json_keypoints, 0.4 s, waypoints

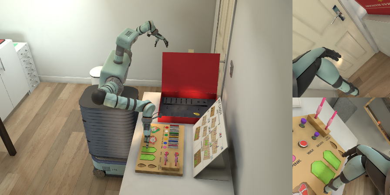R 373 -551 102, -2 2 -100, -1 -100 -2, 60, tips 13 -11 103, 13 87 105, 5 36 63. L 360 432 247, 0 0 -100, -100 0 0, 81, tips 13 11 103, 18 -89 104, 4 -89 105. Base. Camera 566 -1686 1266, -13 80 -59, 99 14 -4
{"right": {"points": [375.2, -553.9, 221.9, 373.3, -511.4, 102.9, 372.4, -591.0, 101.1], "thumb": [13.0, -10.5, 103.3], "index": [13.2, 87.0, 104.6], "middle": [5.1, 36.5, 62.5]}, "left": {"points": [360.8, 432.4, 366.6, 310.1, 432.5, 246.7, 410.7, 432.3, 246.4], "thumb": [13.3, 10.8, 102.8], "index": [18.0, -89.1, 103.9], "middle": [3.9, -89.2, 105.2]}, "base": [0.0, 0.0, 0.000]}

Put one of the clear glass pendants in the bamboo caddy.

{"right": {"points": [396.8, -519.5, 251.7, 383.4, -491.3, 132.5, 393.7, -546.2, 131.4], "thumb": [13.1, 7.3, 93.2], "index": [13.1, 71.6, 94.1], "middle": [5.1, 36.4, 62.4]}, "left": {"points": [360.8, 433.2, 366.2, 310.3, 433.5, 246.3, 410.9, 433.2, 246.2], "thumb": [12.5, 10.0, 103.4], "index": [18.2, -88.8, 104.1], "middle": [3.9, -88.8, 105.2]}, "base": [0.0, -0.2, 0.000]}
